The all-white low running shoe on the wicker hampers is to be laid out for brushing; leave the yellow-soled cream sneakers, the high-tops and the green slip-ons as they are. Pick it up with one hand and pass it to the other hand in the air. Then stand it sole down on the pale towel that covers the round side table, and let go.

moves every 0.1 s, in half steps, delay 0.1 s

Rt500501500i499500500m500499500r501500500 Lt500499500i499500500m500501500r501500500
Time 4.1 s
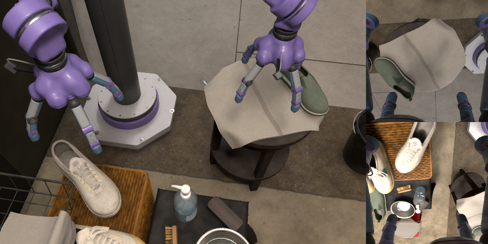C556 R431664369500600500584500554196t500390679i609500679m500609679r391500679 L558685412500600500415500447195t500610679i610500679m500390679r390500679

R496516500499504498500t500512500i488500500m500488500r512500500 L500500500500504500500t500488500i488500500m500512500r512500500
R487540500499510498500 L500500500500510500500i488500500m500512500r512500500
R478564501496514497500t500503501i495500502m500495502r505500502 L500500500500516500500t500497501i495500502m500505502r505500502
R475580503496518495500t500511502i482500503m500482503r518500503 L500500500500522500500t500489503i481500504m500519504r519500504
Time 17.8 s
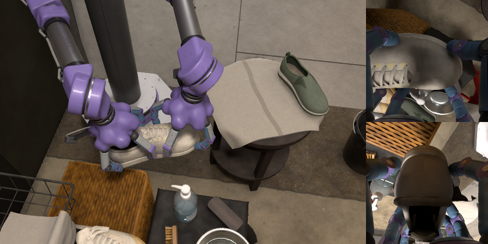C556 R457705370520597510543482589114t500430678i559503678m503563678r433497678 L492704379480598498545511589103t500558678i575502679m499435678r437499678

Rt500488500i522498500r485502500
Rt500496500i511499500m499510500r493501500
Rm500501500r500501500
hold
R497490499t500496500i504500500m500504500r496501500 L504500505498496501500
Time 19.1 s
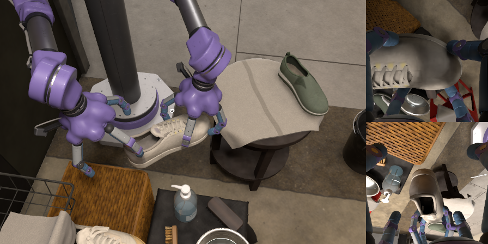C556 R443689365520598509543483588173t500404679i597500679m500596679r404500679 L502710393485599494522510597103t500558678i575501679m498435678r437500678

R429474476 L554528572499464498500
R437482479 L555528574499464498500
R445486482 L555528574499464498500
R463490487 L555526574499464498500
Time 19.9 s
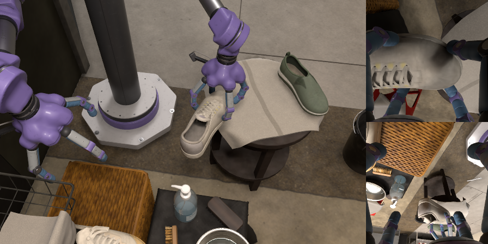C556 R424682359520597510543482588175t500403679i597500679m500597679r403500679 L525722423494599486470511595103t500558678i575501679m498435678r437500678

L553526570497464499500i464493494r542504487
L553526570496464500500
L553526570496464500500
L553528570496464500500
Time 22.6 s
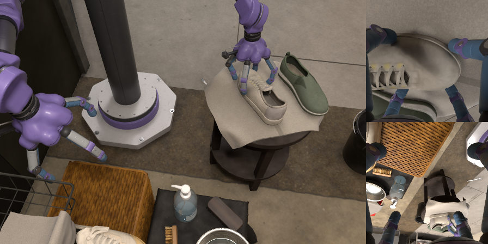C556 R424682359520598510543482588175t500403679i597500679m500597679r403500679 L561747470509597478408517537113t500563678i580501679m498430678r433500679

Lt500515500i512499500m501489500
Li499500500m501498500
Li491500500
L500496500t500506500i495500500m500497500r495500500
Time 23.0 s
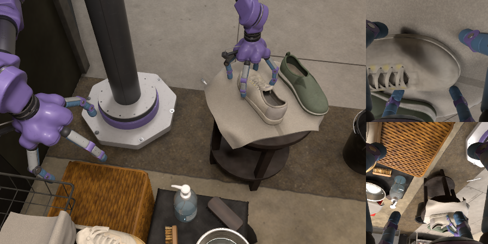C556 R424682359520598510543482588175t500403679i597500679m500597679r403500679 L561747470509597478409517537145t500582679i593500679m500416679r418500679

L497480504i496500500m500496500
L495458509t500507500i501500500m500494500r493500500
L495438513t500506500i504500500m500493500r493500500
L495424513t500504500i503500500m500495500r495500500
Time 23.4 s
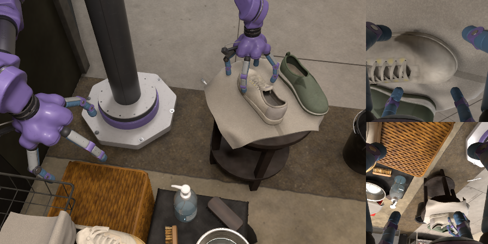C556 R424682359520597510543482588175t500403679i597500679m500597679r403500679 L561741471509597478409517537157t500589679i589500679m500412679r412500679

L494414516t500508500i508500500m500492500r492500500
L492410517t500506500
L494414516
L495420513
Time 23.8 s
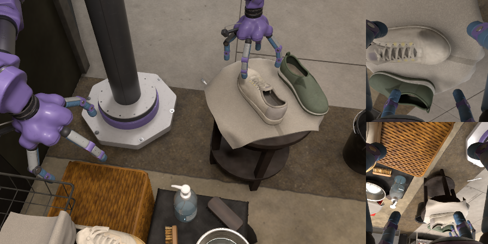C556 R424682359520597510543482588175t500403679i597500679m500597679r403500679 L559723475510597478409517537173t500597679i596500679m500404679r404500679

L494434512
L495448509
L498470505
hold
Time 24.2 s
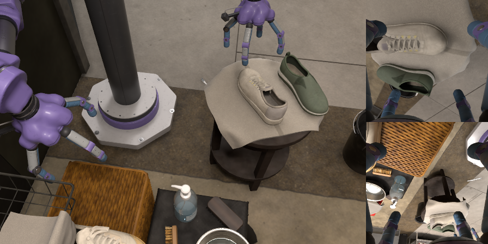C556 R424682359520597510543482588175t500403679i597500679m500597679r403500679 L558710477510597478409517537174t500597679i597500679m500403679r403500679

hold
hold
hold
hold
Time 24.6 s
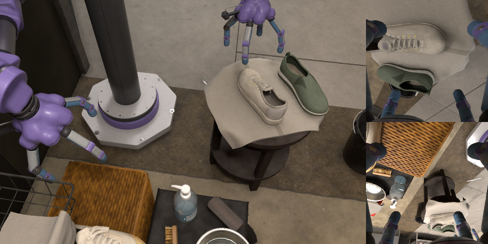C556 R424682359520598510543482588175t500403679i597500679m500597679r403500679 L558709477509597478409517537174t500597679i597500679m500403679r403500679

hold
hold
hold
hold
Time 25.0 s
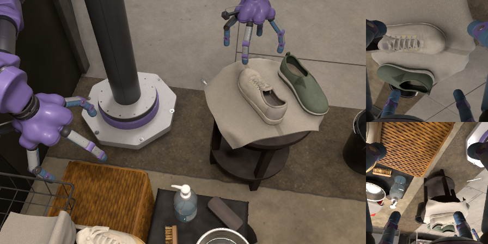C556 R424682359520598510543482588175t500403679i597500679m500597679r403500679 L558709477509597478409517537174t500597679i597500679m500403679r403500679

hold
hold
hold
hold
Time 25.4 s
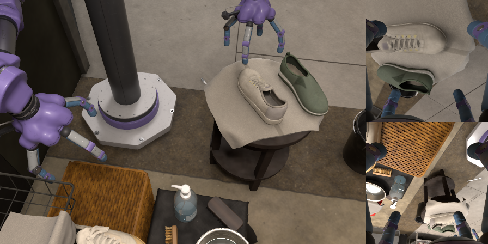C556 R424682359520598510543482588175t500403679i597500679m500597679r403500679 L558709477509597478409517537174t500597679i597500679m500403679r403500679

done
